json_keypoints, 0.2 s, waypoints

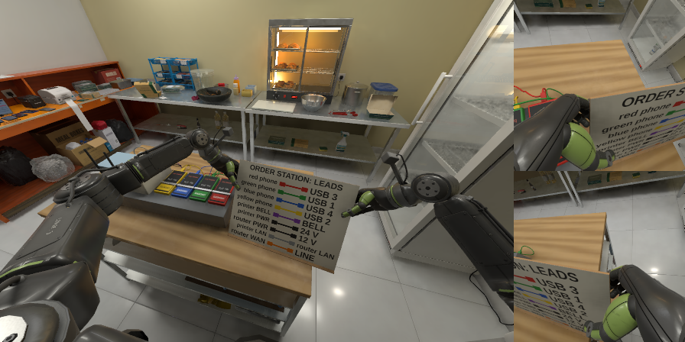R 513 -149 186, -32 68 -65, 86 -7 -50, 54, tips 15 13 124, 21 81 125, 4 81 125, -13 82 122, -27 84 109. L 539 205 182, -43 -60 -67, -86 7 50, 53, tips 15 -13 124, 21 -81 125, 4 -81 125, -12 -82 122, -27 -83 109. Base. Head 16 39. Camera 107 24 629, 75 21 -63, 27 -96 0
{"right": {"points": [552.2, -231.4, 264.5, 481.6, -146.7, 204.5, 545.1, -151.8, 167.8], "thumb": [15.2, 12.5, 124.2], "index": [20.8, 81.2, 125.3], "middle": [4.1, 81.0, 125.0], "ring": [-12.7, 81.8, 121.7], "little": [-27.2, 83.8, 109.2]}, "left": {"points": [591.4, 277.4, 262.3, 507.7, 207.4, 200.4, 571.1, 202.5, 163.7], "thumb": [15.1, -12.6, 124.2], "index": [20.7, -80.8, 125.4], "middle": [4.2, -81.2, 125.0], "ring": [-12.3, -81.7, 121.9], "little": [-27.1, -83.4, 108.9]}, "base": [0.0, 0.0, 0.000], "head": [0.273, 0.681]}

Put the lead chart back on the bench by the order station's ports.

{"right": {"points": [551.8, -233.9, 264.4, 485.4, -149.5, 202.0, 540.6, -153.8, 170.2], "thumb": [15.1, 17.6, 124.2], "index": [20.8, 76.2, 125.3], "middle": [4.1, 76.0, 125.0], "ring": [-12.7, 76.8, 121.7], "little": [-27.2, 78.8, 109.2]}, "left": {"points": [591.1, 276.2, 262.4, 511.3, 205.9, 198.2, 566.6, 201.6, 166.1], "thumb": [15.1, -16.8, 124.1], "index": [20.7, -75.8, 125.4], "middle": [4.2, -76.2, 125.0], "ring": [-12.3, -76.7, 121.9], "little": [-27.1, -77.4, 108.9]}, "base": [0.0, 0.1, 0.000]}
